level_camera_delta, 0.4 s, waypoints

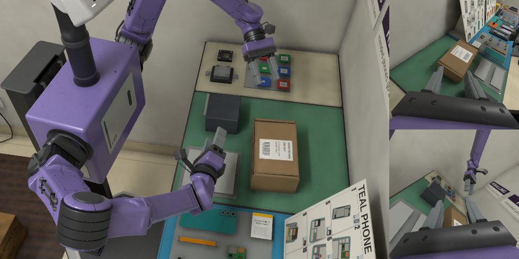R 56 912 717, 25 9 96, 49 -87 -5, 50. L 225 903 947, 27 57 -77, -94 0 -33, 50. Base. Camera 1107, 0 77 63, 100 0 0

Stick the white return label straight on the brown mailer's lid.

done
